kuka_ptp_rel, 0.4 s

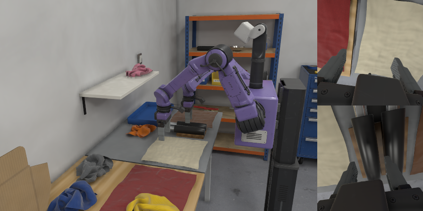R joints 134 47 45 123 -47 -80 83, 417 -189 105, 0 0 -100, 0 -100 0, 57. L joints 158 1 15 109 7 -58 34, 468 162 156, 0 0 -100, 0 -100 0, 94. Torso joints 686. Base. Camera 102 1361 732, 29 -90 -32, -95 -30 -3

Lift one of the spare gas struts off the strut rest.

R: PTP_REL {A1 -2.12, A2 -0.80, A3 -0.53, A4 -0.51, A5 -2.53, A6 2.22, A7 -0.14}
